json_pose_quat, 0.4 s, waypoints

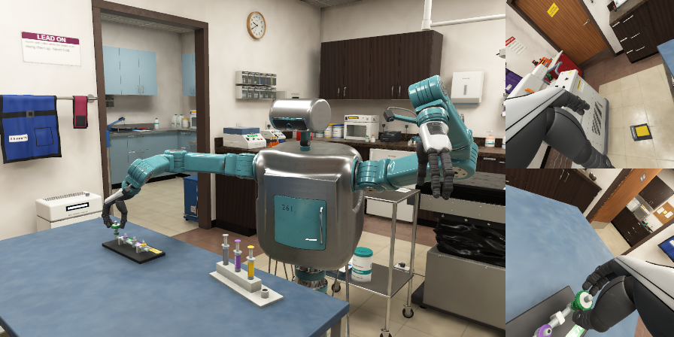R 471 -572 83, 0 0 -100, 12 -99 0, 35, tips 15 22 124, 24 72 126, 6 72 125. L 547 429 336, 0 -1 -100, -94 -35 0, 96, tips 15 12 123, 21 -106 124, 4 -106 125. Base. Camera 1430 448 508, -88 -44 -17, -45 90 0
{"right": {"position": [0.471, -0.572, 0.083], "rotation": [0.001, 0.998, 0.058, 0.000], "gripper": 0.035, "thumb": [0.015, 0.022, 0.124], "index": [0.024, 0.072, 0.126], "middle": [0.006, 0.072, 0.125]}, "left": {"position": [0.547, 0.429, 0.336], "rotation": [0.003, 0.823, -0.568, 0.000], "gripper": 0.096, "thumb": [0.015, 0.012, 0.123], "index": [0.021, -0.106, 0.124], "middle": [0.004, -0.106, 0.125]}, "base": [0.000, 0.000, 0.000]}

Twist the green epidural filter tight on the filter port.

{"right": {"position": [0.470, -0.572, 0.083], "rotation": [-0.002, 0.891, 0.454, -0.001], "gripper": 0.037, "thumb": [0.015, 0.020, 0.124], "middle": [0.006, 0.073, 0.125]}}
